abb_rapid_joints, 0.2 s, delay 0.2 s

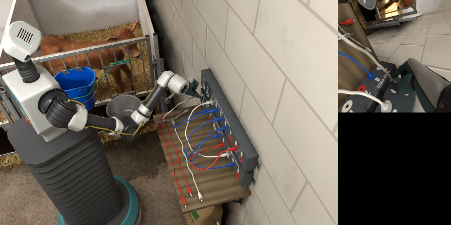R joints 40 11 89 24 -84 -79, 645 -298 211, 54 -40 -74, 42 89 -17, 2, tips 14 35 124, 16 58 126, 6 46 62, -10 43 56, -22 42 51. Torso joints 427. Base. Camera -161 -1123 1350, 40 54 -74, 76 -64 -5
MoveAbsJ [39.7,11.2,89.3,23.5,-84.0,-78.8], vmax, fine, tool0;
g_MoveTo 1.8;
Set_thumb [13.9,34.9,124.3];
Set_index [16.0,57.8,126.2];
Set_middle [6.4,45.6,62.2];
Set_ring [-10.2,43.1,55.6];
Set_little [-22.1,41.9,50.5];
Set_torso [426.8];
Set_base [0.0,0.0,0.0];

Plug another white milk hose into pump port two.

MoveAbsJ [39.7,11.3,89.0,23.4,-83.7,-78.9], vmax, fine, tool0;
g_MoveTo 0.0;
Set_thumb [17.9,51.9,118.3];
Set_index [19.0,40.9,119.2];
Set_middle [6.3,45.1,62.6];
Set_ring [-10.7,42.8,55.3];
Set_little [-21.5,41.3,51.1];
